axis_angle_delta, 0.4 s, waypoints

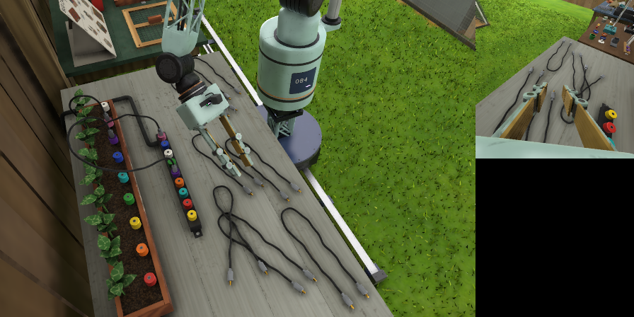R 582 -508 110, 68 29 -68, 42 -91 4, 43. Camera 1154 -759 930, -57 24 -79, 40 92 0

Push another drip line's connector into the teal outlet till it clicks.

position: 1.1 0.3 -3.5; rotation: 0.86 -0.39 -0.32 3.7
